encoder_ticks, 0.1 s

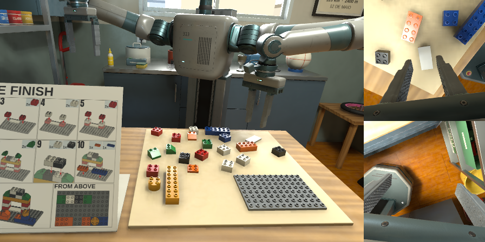R joints 126 63 -106 116 -68 98 -127, 484 -359 271, 0 0 -100, 0 -100 0, 128. L joints 118 72 -122 138 -89 81 41, 401 361 92, 0 1 -100, -37 -93 -1, 47. Torso joints 634. Base. Camera 1198 438 399, -83 -39 -39, -44 90 5
3486,2761,840,3373,1273,3158,602,128,3391,2872,658,3614,1038,2965,2516,47,634,0,0,2048

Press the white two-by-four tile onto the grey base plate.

3486,2761,840,3373,1273,3157,602,128,3358,2888,643,3631,993,2947,2525,47,634,0,0,2048
